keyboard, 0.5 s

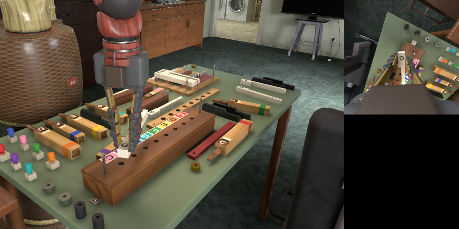R -87 317 528, 0 100 -2, -99 1 17, 21. Base. Camera 468, 1 44 90, 100 -3 0

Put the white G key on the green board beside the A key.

> d16 r4 w142 q44 x10
